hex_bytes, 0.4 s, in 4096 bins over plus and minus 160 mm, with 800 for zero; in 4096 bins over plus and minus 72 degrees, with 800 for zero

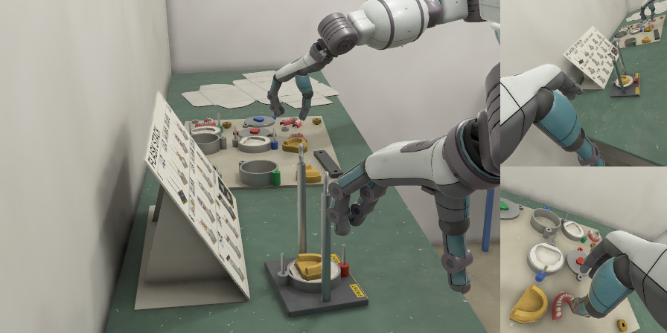R 89 528 1774, -5 100 3, -86 -6 50, 52, tips 21 22 153, 30 94 155, 6 95 155. L 154 358 669, -4 97 23, 69 19 -70, 119, tips 22 14 152, 30 -130 154, 6 -130 154. Base. Camera 620, -1 36 93, 100 4 0

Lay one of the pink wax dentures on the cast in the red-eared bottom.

7FB7F188C800800800C3F8018638017FF796801800794801800800800800800800000800800800800800800800800800800800800
